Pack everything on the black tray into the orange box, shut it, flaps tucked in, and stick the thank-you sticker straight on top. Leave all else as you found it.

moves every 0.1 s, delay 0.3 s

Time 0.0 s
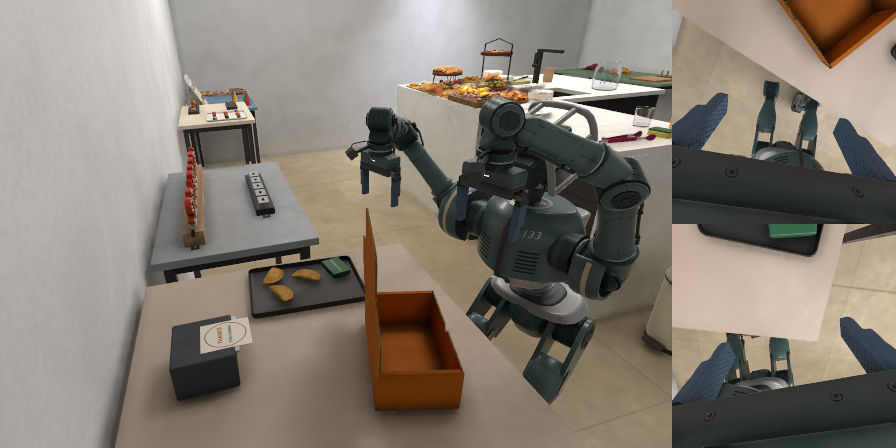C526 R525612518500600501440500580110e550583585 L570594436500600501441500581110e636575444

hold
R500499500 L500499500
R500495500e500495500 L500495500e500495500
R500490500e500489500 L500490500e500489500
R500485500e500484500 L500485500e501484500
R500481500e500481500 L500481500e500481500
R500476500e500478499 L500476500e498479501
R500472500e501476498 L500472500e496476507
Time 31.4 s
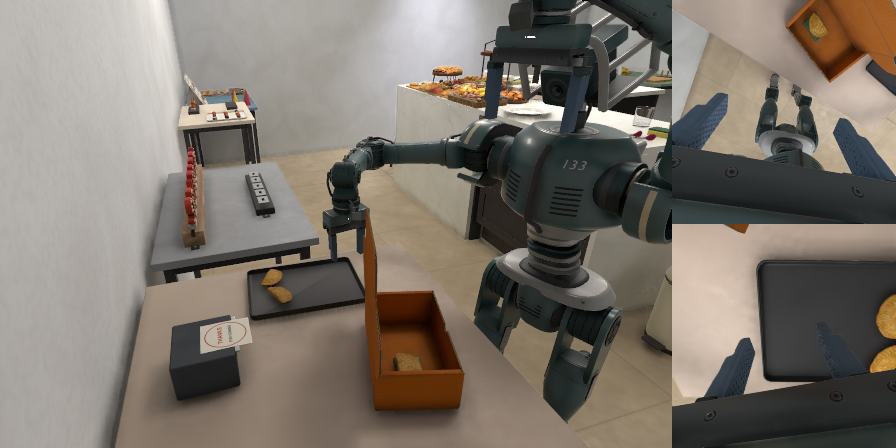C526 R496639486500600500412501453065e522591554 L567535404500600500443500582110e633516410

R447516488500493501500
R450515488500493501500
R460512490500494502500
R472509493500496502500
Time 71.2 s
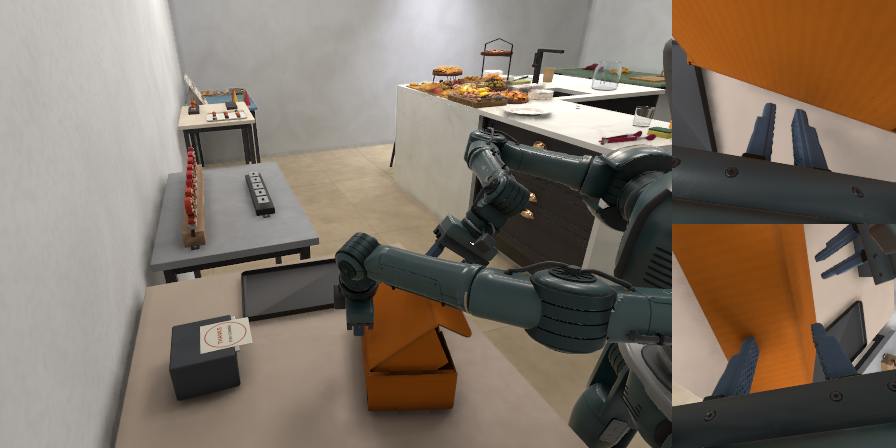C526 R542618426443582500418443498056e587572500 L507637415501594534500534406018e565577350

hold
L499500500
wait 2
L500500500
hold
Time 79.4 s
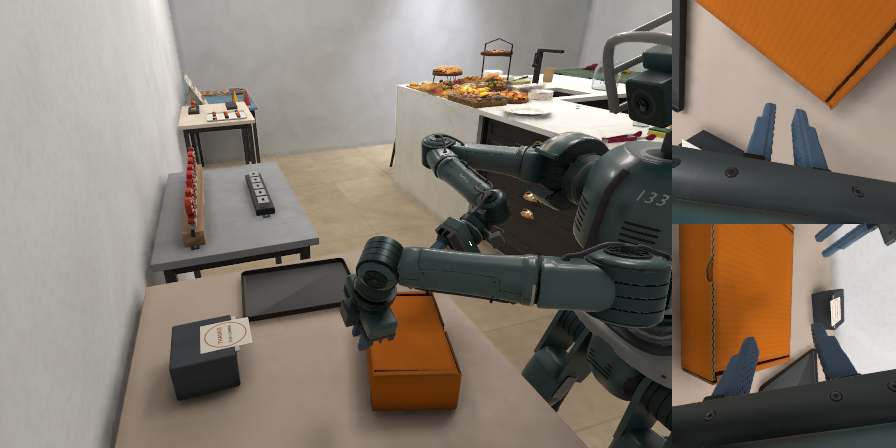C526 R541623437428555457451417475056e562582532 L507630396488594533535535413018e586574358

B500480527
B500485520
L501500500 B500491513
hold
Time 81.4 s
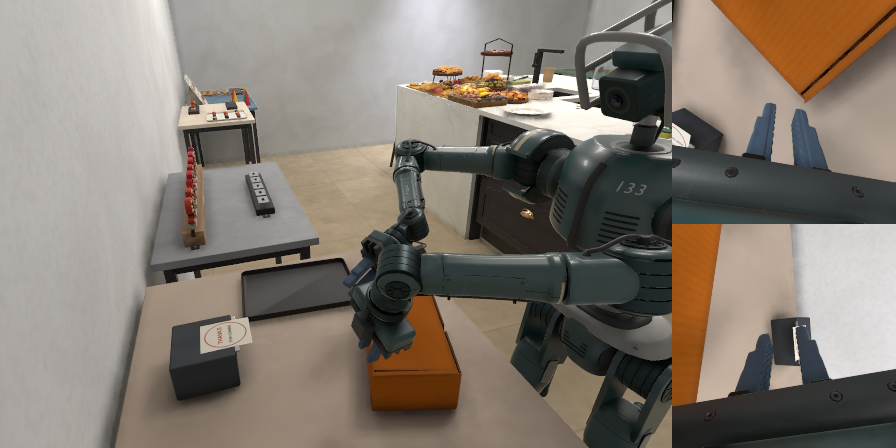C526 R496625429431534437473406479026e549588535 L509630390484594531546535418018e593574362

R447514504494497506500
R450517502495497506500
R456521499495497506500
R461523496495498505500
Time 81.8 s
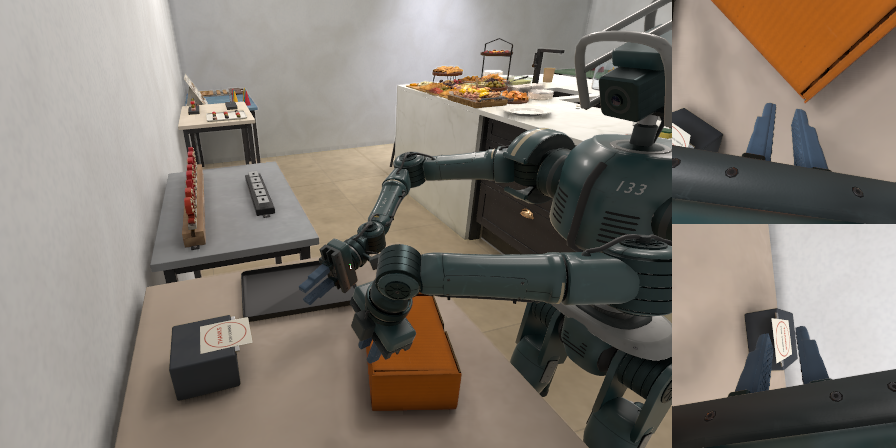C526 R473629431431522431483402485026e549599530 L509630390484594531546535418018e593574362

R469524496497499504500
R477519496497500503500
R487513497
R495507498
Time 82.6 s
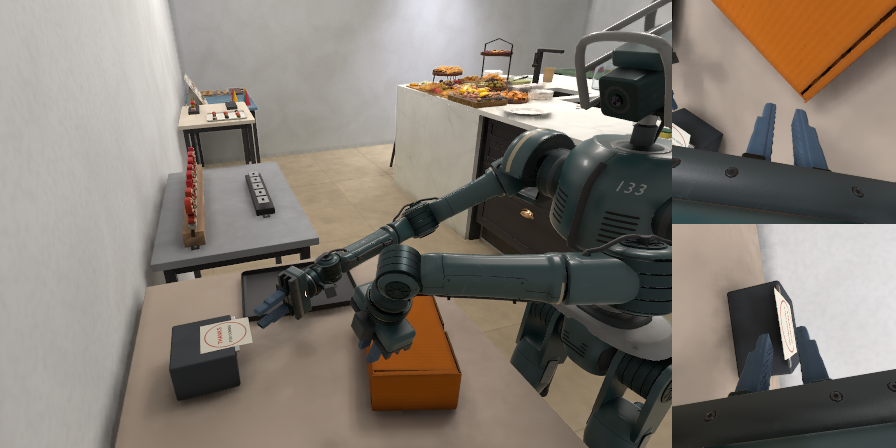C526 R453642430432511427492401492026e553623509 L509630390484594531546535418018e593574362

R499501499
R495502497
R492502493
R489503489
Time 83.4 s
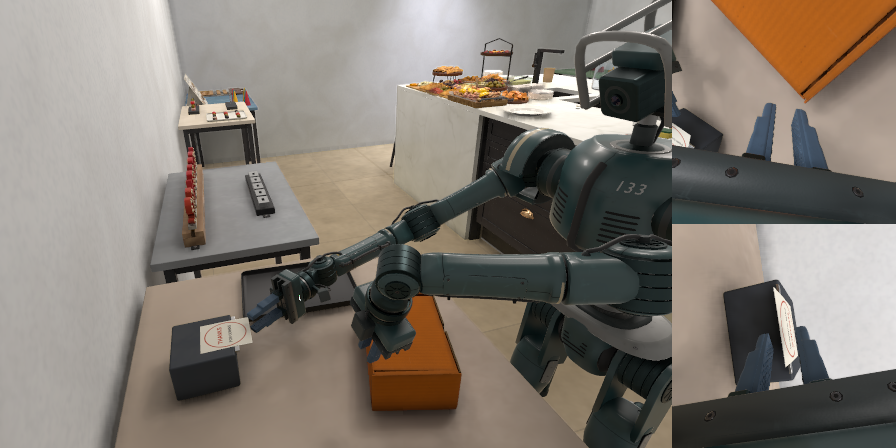C526 R448643426432511427492401492026e551621498 L509630390484594531546535418018e593574362

R497500497
R499500498
hold
hold
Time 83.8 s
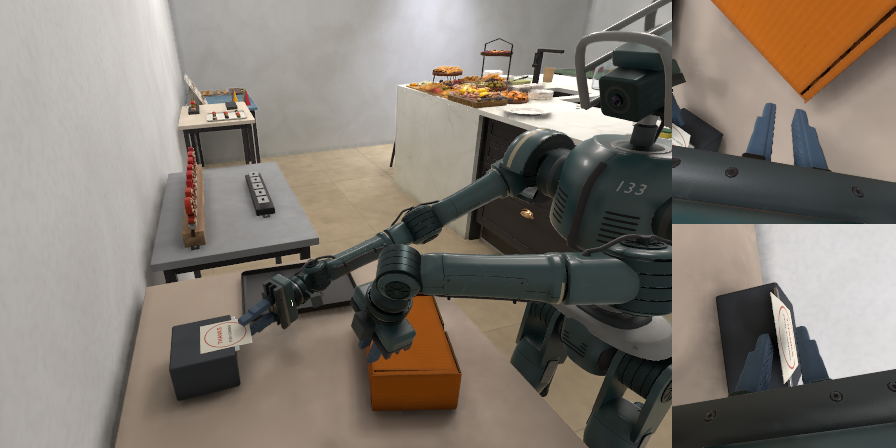C526 R446643423432511427492401492026e550617490 L509630390484594531546535418018e593574362

R499500500500500500475
hold
hold
hold
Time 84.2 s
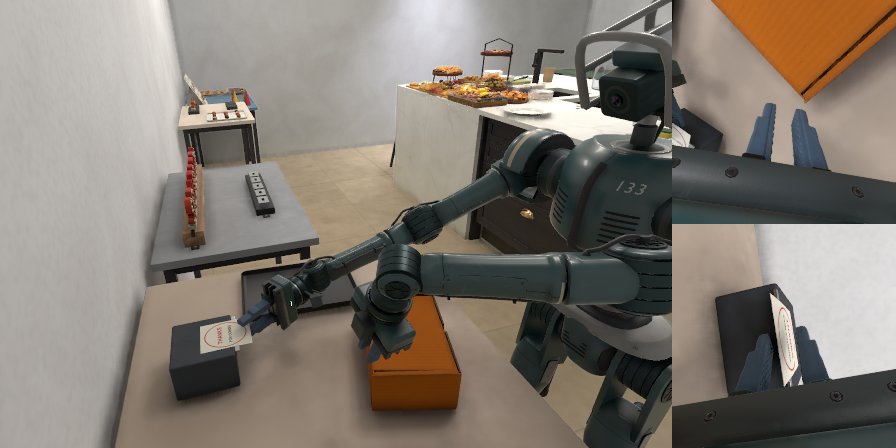C526 R445643423432511427492401492022e550617489 L509630390484594531546535418018e593574362

hold
hold
hold
hold
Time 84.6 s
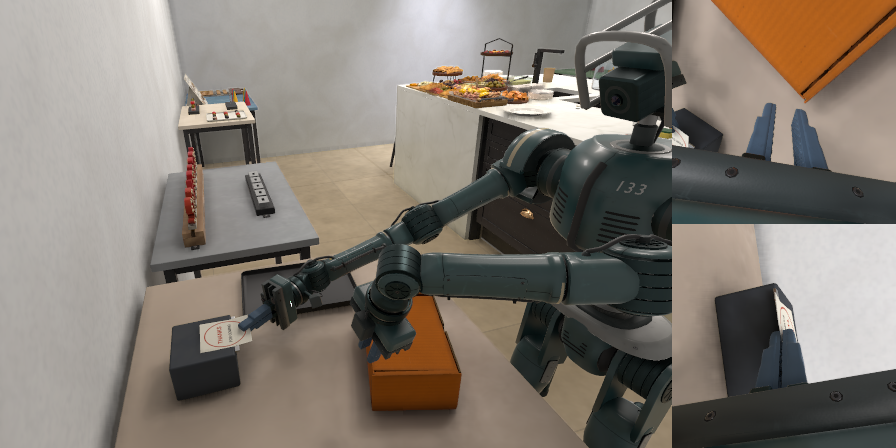C526 R445643422432511427492401492000e550617489 L509630390484594531546535418018e593574362

R500495501 L500500501
R500489501 L501500502499501500507
R501482501 L502499504498502500500
R501476503 L502499506498503499500
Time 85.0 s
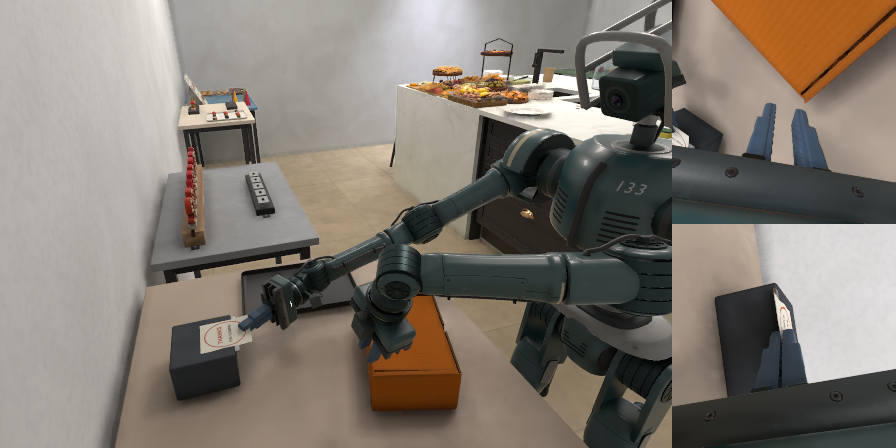C526 R445643423432511427492401492000e550617490 L509630390484594531546535418018e593574362

R504470513500501500500 L503499509498504499500
R509468524500502499500 L504499511497505499500
R517471535500502499500 L505498512496506499500
R525475541500502498500 L506498513495506498500
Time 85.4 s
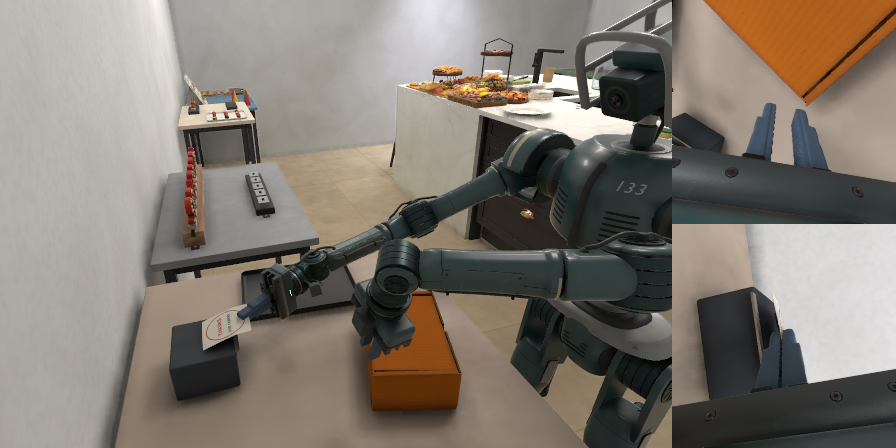C526 R446633425432511428492401492000e548615500 L510630393486595529543532415022e592574363

R533482542500503498500 L506498512495506498500
R538488540500503498500 L505497512496506499500
R544494535500503498500 L505497512496506499500
R547497532500503499500 L505498513496506498500
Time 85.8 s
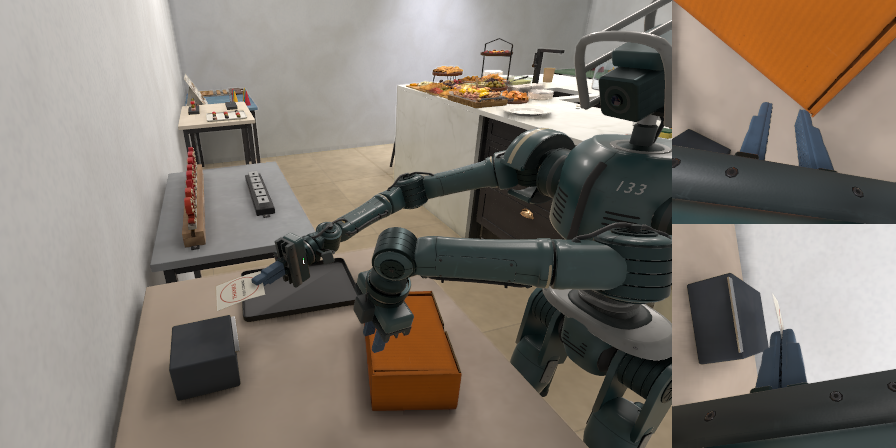C526 R456622441429513431490401492000e549603529 L513629398490597524536526410025e591572366

R550501527500503499500 L505498514496507498500
R551504523500503499500 L505498513496507499500
R554506516501503499500 L505498512496506499500
R555507510501503499500e520494522 L505498512496506499500
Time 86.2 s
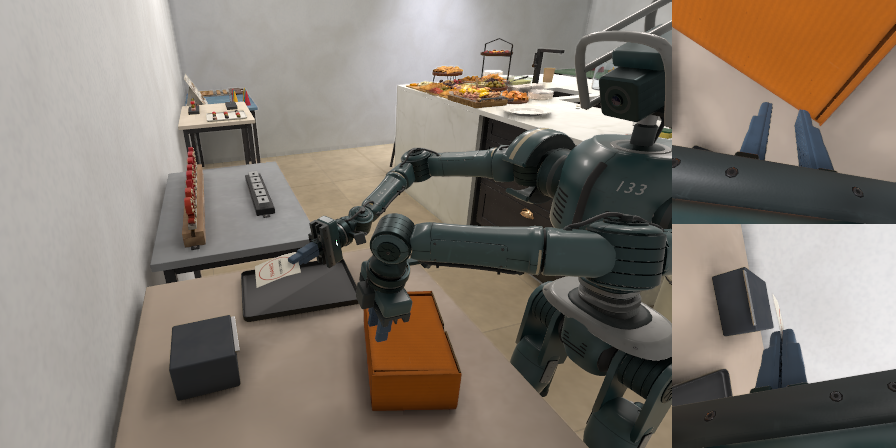C526 R475621454425515435487401493000e559595549 L515628403494598519528520406025e590570370

R556508502500503499500e514495515 L504498512495506499500
R555509495500503499500 L505498513495506498500
R553509487500503499500 L505498512496506498500
R550509479501503499500 L505498512496506499500
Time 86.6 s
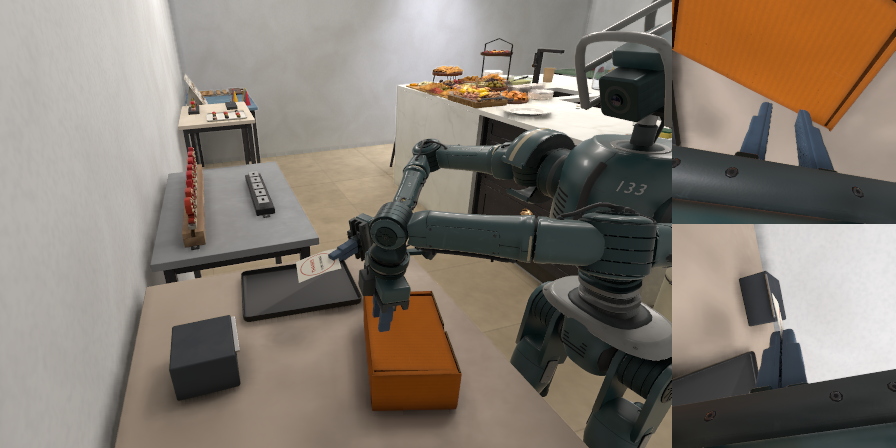C526 R498624459422517439485401493000e567592559 L517627408496599513519514403025e589568374

R547508470501503499500 L505498512496506499500
R543507464500503498500 L505498513496506498500
R536505458500503498500e470528450 L504498512496506498500
R531503453501504499500e469529439 L503498511496506499500
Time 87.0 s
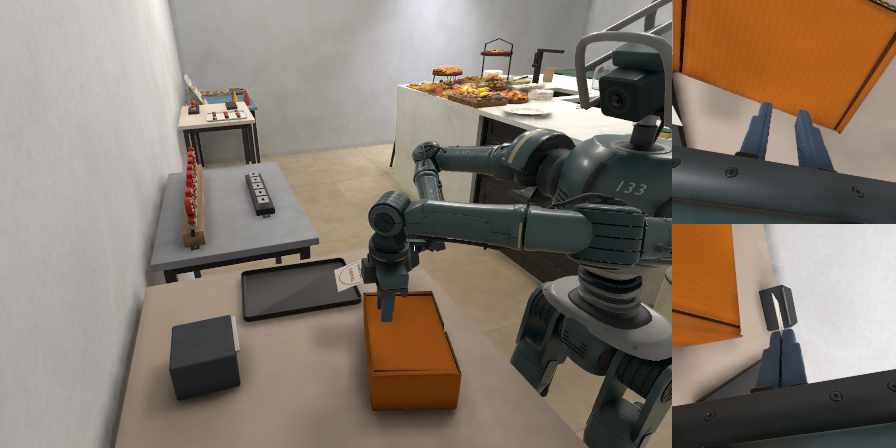C526 R519628451420518443482402493000e564597554 L519626413499600507510507401025e588567379

R526501450501504499500e474529431 L503498508497505499500
R522500451500504499500e482526432 L503499506498503499500
R516500461500503499500 L502499505498502500500
R511500473500502499500
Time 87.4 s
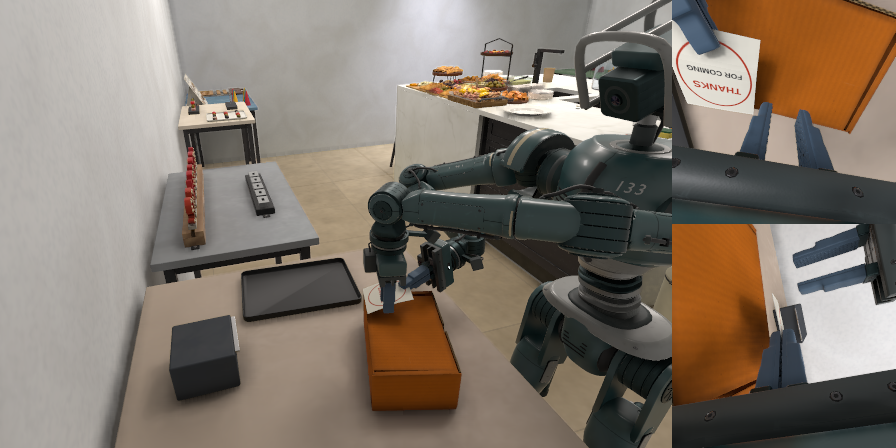C526 R532630432417521447480402494000e552609531 L521625418502600502502502400025e588566384

R505500487 L500499502500501500500
L500500501
hold
hold
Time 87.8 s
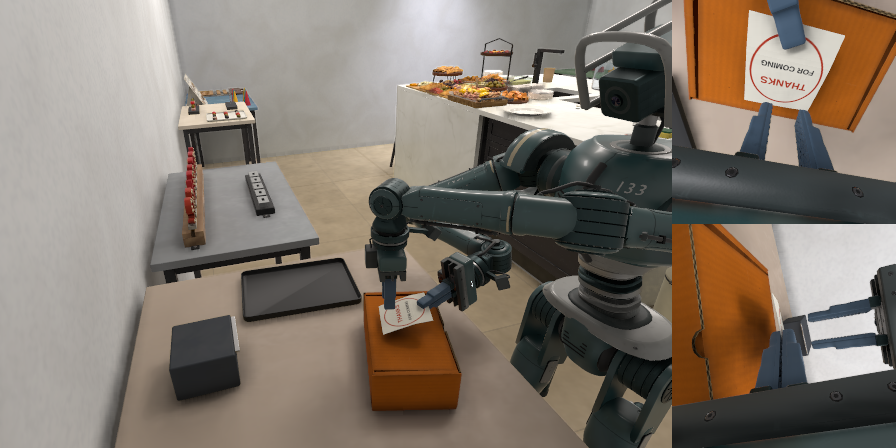C526 R537629420416522450478403494000e549615514 L521625419502600500500500400025e587566385

R500506500 L500505500
R501512499 L500510500
R501515499 L500519500500500499500
R502513500 L500524500
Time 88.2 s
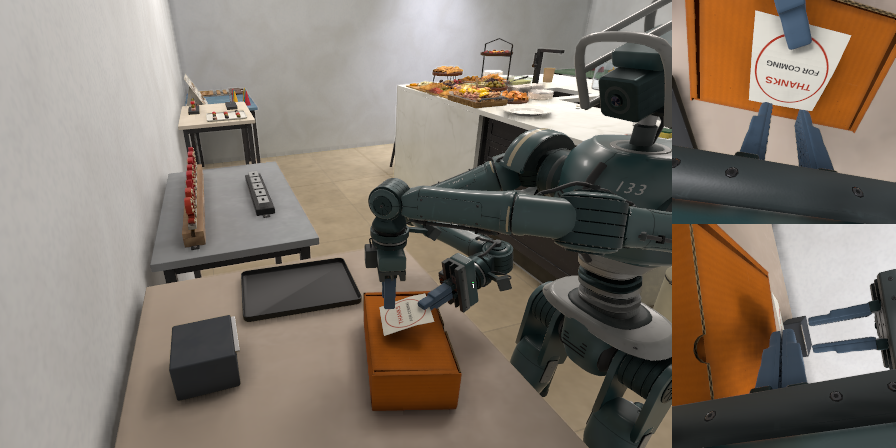C526 R537630420416521450478403494000e549615514 L521625419502600500500500400025e587566385

R502511500 L500527501
R501507500 L501524501
R500503500 L501519501
L500515500
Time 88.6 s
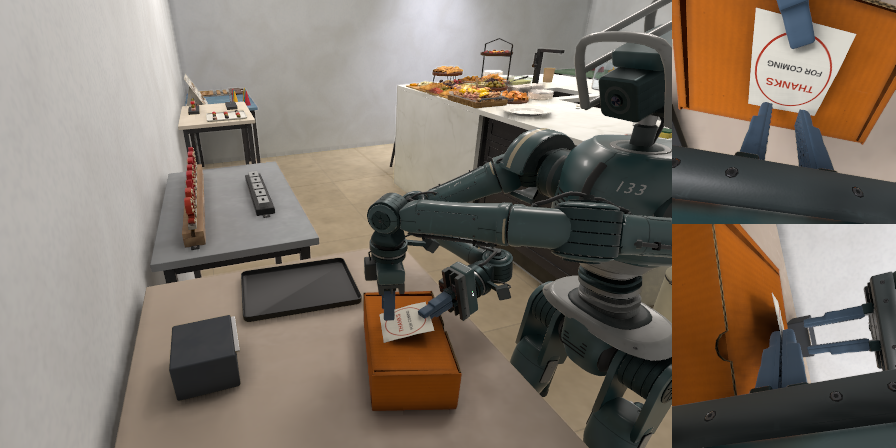C526 R538636420416522450478403494000e551618514 L521634419503600500500500400025e586571385

L500510500
L500506500
hold
hold
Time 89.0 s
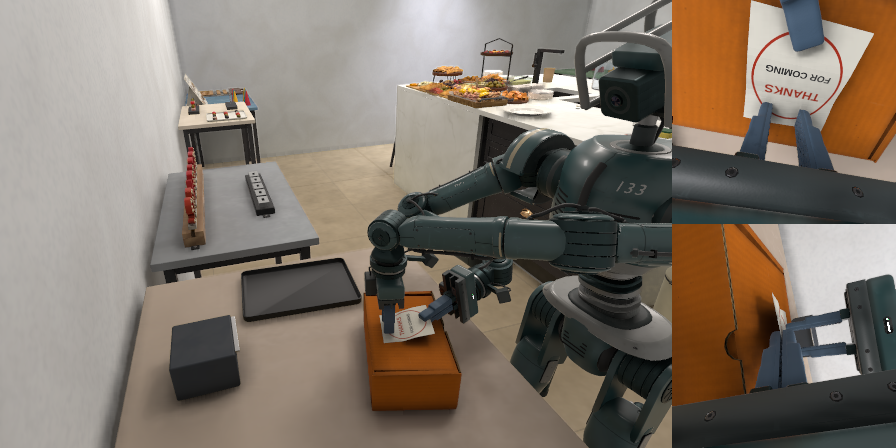C526 R538637420416521450478403494000e551619514 L522641420503600500500500400025e586574385

R500500500501500500512
hold
hold
R500500500
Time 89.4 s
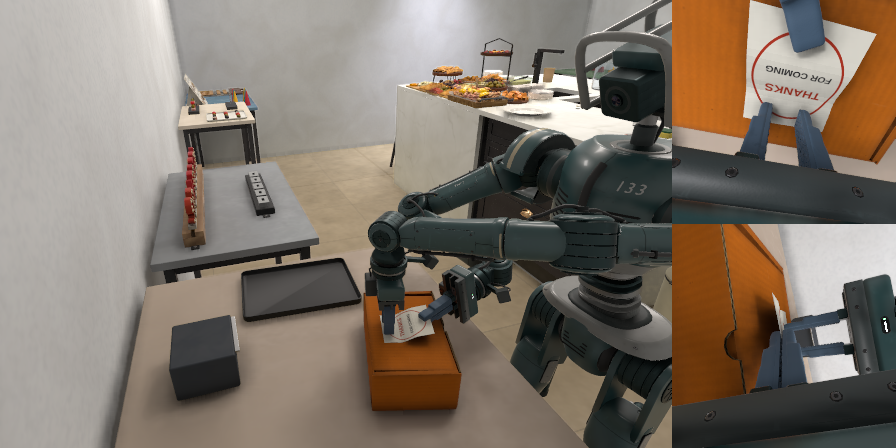C526 R538637420416521450478403495002e551619514 L522641420502600501500501400025e586574385

hold
hold
hold
L500503500500500499500
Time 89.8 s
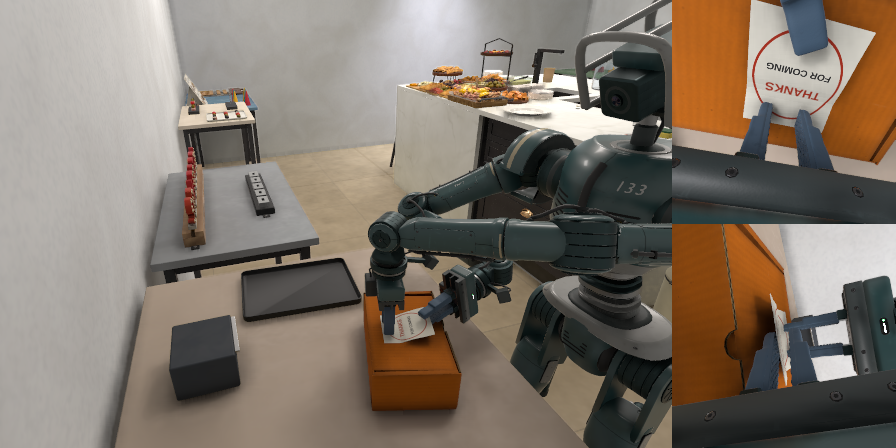C526 R538637420416522450478403494013e551619514 L522641420502600500500500400025e586574385

R501500501
R504499503
R508498506e500499500
R514496508e500500501
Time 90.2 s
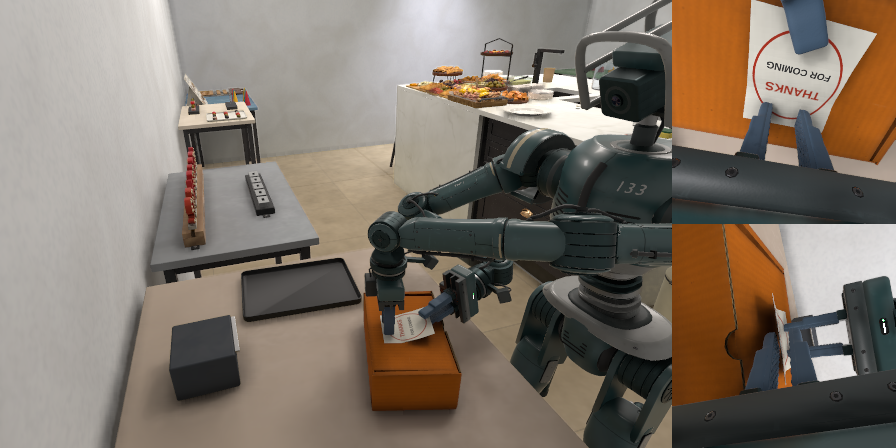C526 R538636420416522450478403494013e551619514 L522641420503600500500500400025e586575385

R518493507500497500500e500499502 L501501500500500500500
R522489501500492500500 L503497500500500502500
R524485495500488500533 L509496500
R527482489500485500500 L517496500
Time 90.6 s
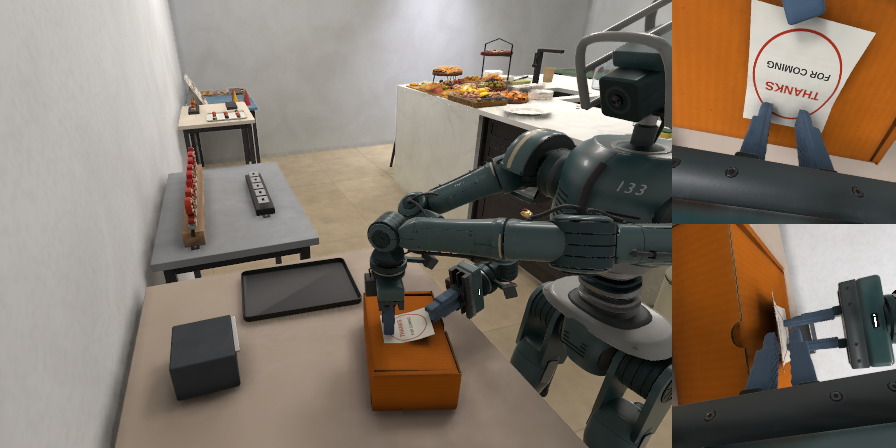C526 R544635422417522449478403493013e551619514 L522641420503600500500500400025e586574385

R529481485500483500500 L517501500
R529480483500483500500 L510505500500500500500
R525483485500486500500e494489494 L503506500
R518488489500490500500e495491495
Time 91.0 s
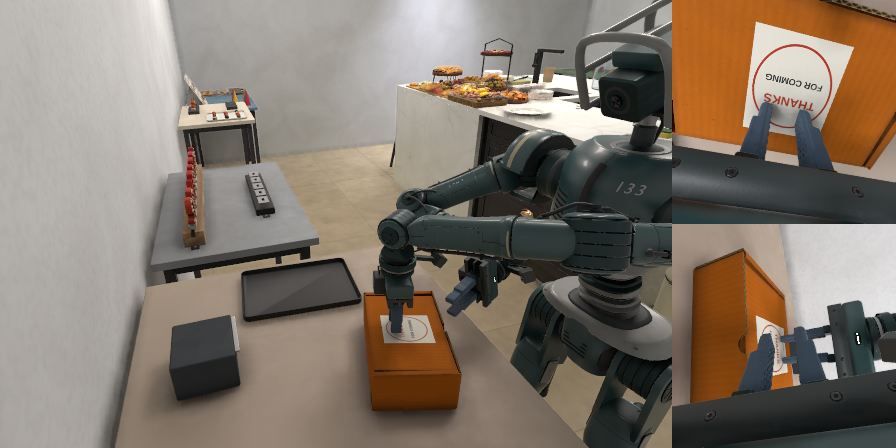C526 R555628418429522433480403489031e549615515 L527640420501600500500500400025e588571378

R511493494500493500500e497492498 L502500500
L504496500
L510495500
L516496500
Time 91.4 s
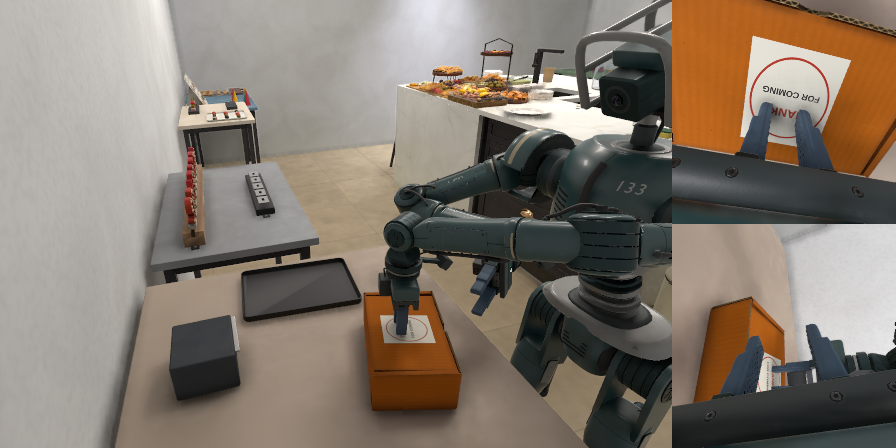C526 R563622413440522423482403486046e548612514 L528641420501600500500500400025e588571377

L516501500
L510505500
L503506500
hold
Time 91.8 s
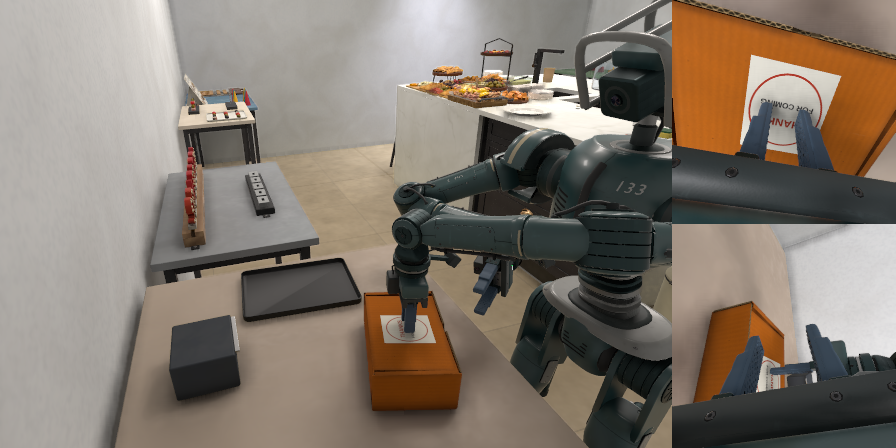C526 R563622413441522422482403486046e547611514 L533640420501600500500500400025e590568373

L501499500
L504496500
L509494500
L516496501
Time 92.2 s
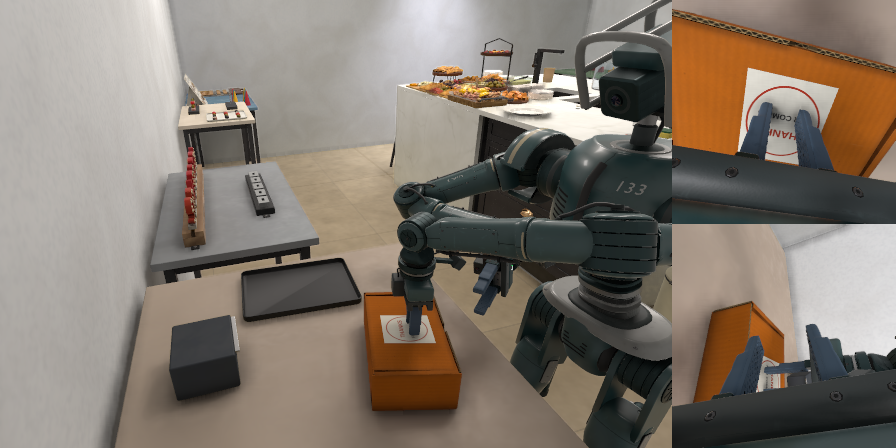C526 R563622413441522422482403486046e547611514 L534641419501600500500500400025e590568372

L516501500
L510506500e503495496
L503506500e501499499
R500500500
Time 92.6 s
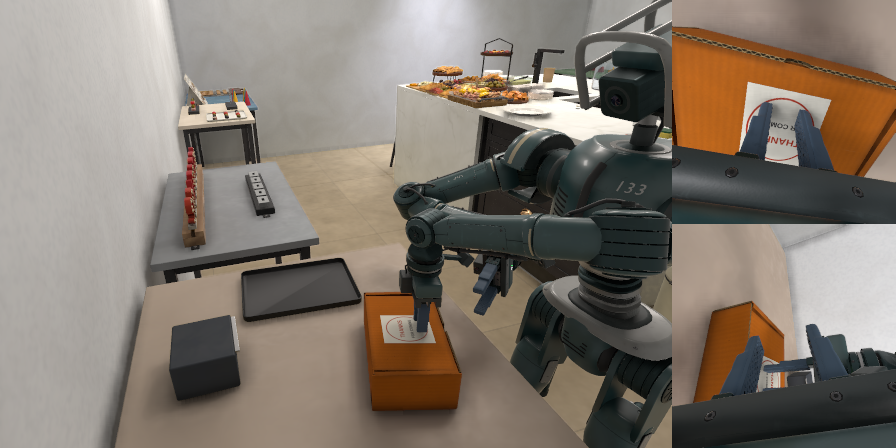C526 R563622413441522422482403486046e547611514 L540640420501600500500500400025e592566369

hold
hold
hold
L500502500
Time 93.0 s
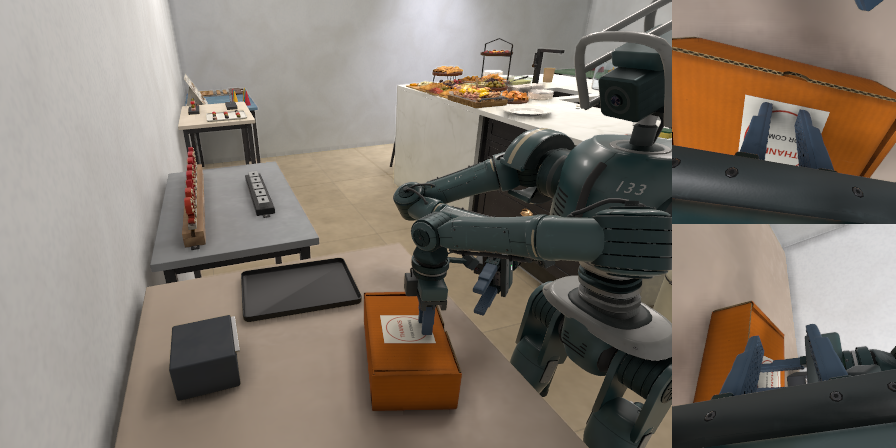C526 R563622413441522422482403486046e547611514 L541642420501600500500500400025e592565369

hold
L500503500
L500504500
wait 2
L498500500
L494497500
L487496499
L483498499
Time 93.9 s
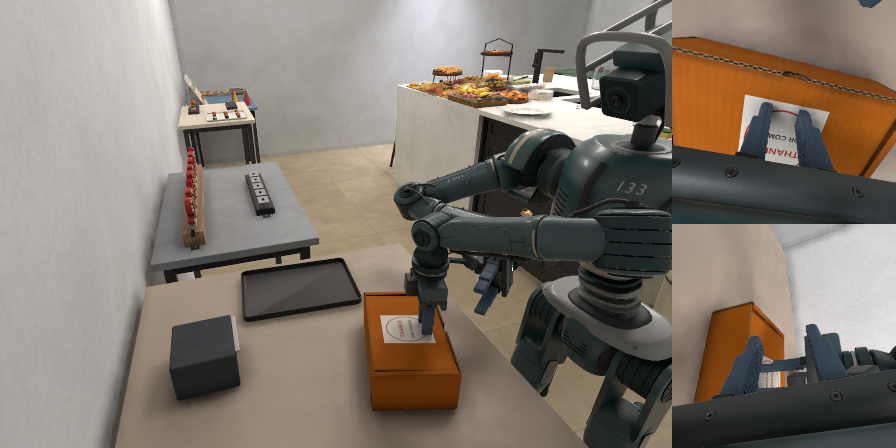C526 R563622413441522422482403486046e547611514 L541642420501600500500500400025e592566369

L487503500
L493506501
L498505500
hold
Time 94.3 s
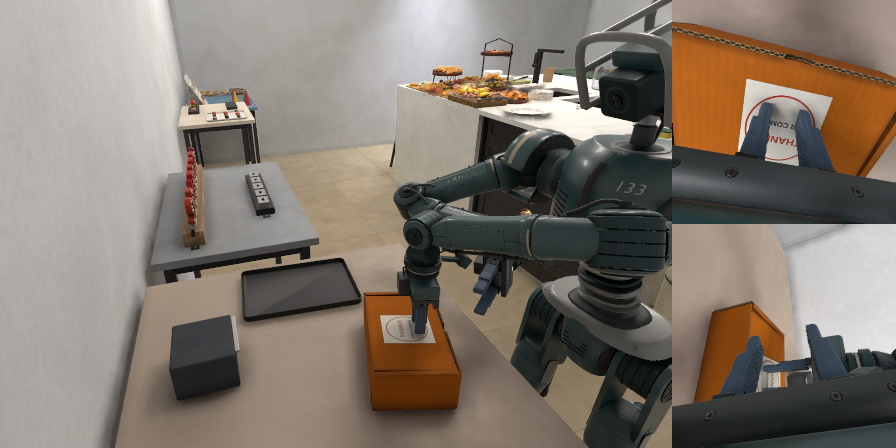C526 R563622413441522422482403486046e547611514 L535641419501600500500500400025e590567372

L497500500
L494496500
L487496500
L483498499
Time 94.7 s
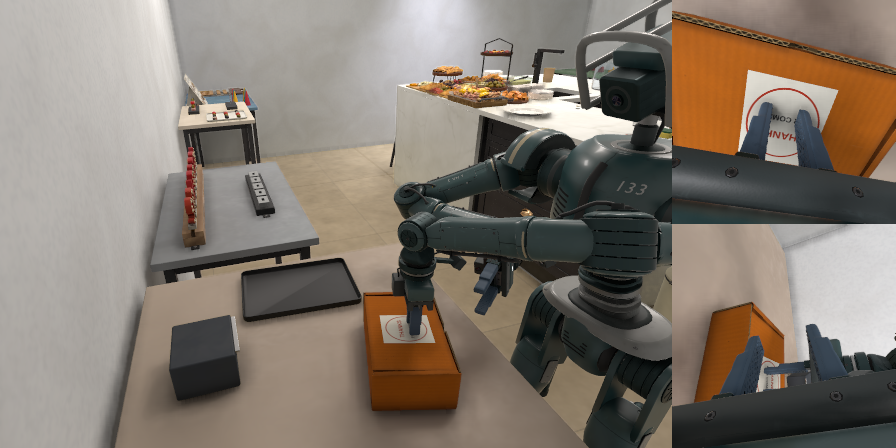C526 R563622413441522422482403486046e547611514 L534641420501600500500500400025e590568373

L487503500
L494506500
L498505500
hold
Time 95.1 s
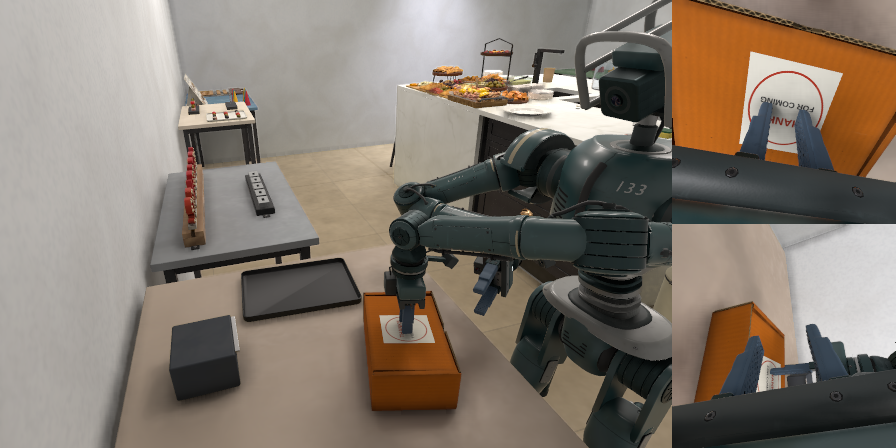C526 R563622413441522422482403486046e547611514 L529641420501600500500500400025e588570377

hold
hold
L500499499
L500493499500500500535
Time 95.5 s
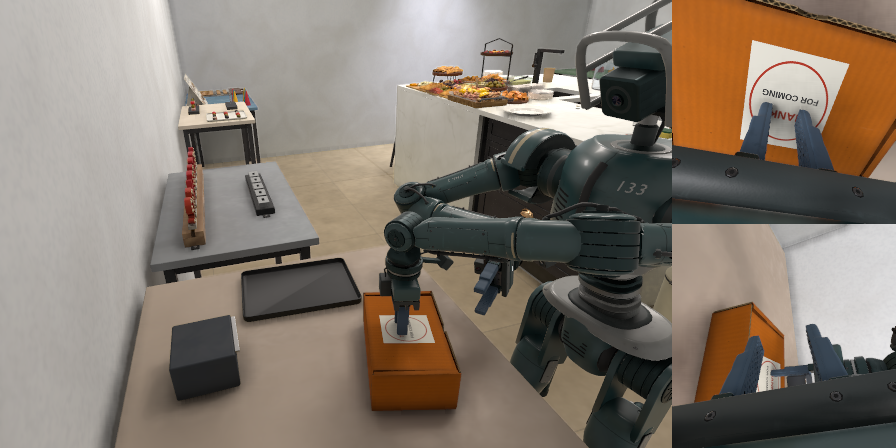C526 R563622413441522422482403486046e547611514 L528641420501600500500500400025e588571377

L500483495
L500474489
L500470477
L500470466
L501472460
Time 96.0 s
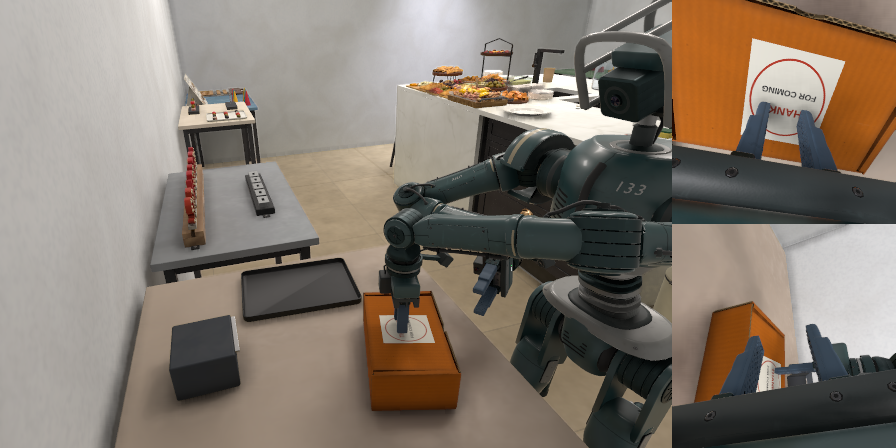C526 R563622413441522422482403486046e547611514 L528637418501600500500500400039e589567376

L502474461
L501479469
L500486480
L500494490
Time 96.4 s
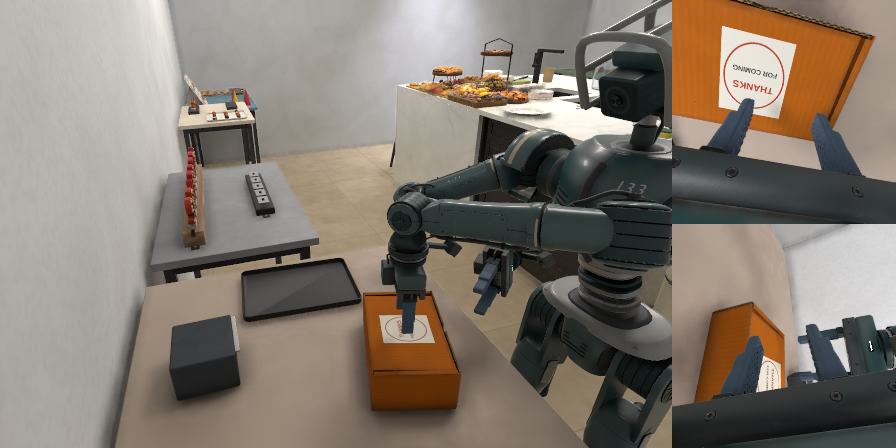C526 R563622413441522422482403486046e547611514 L528625404501600500500500400060e594562366

hold
hold
hold
hold
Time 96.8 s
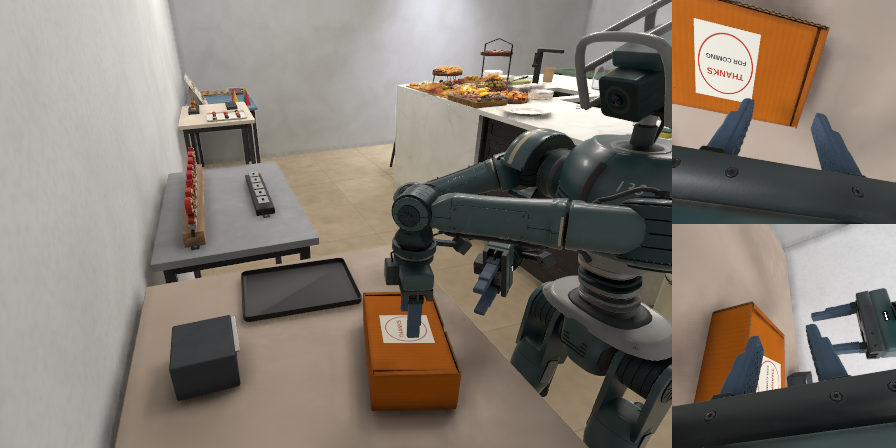C526 R563622413441522422482403486046e547611514 L528620397501600500500500400060e595560364

hold
hold
hold
hold
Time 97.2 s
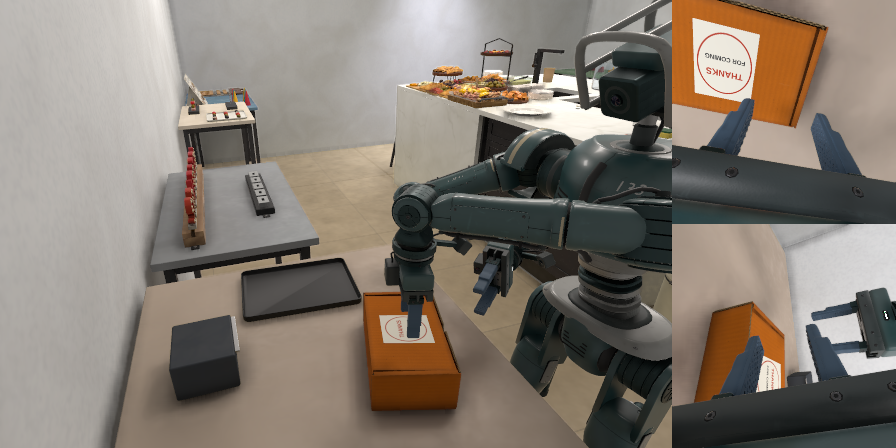C526 R563622413441522422482403486046e547611514 L528620397501600500500500400060e595560364

hold
hold
hold
hold
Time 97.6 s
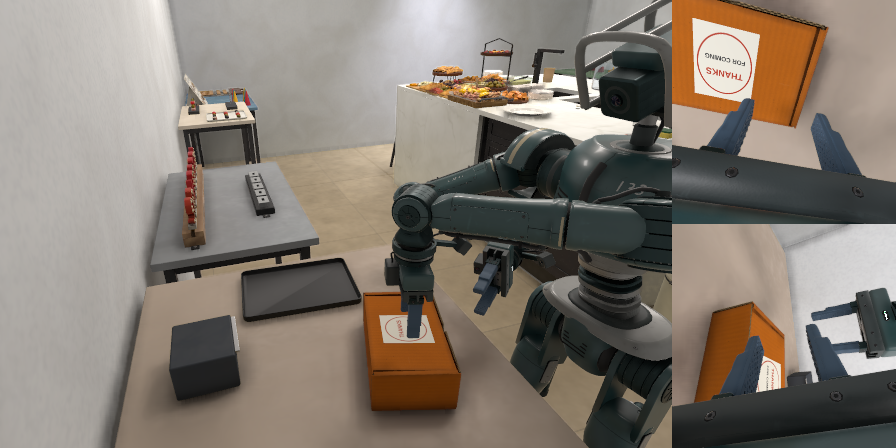C526 R563622413441522422482403486046e547611514 L528620397501600500500500400060e595560364

done
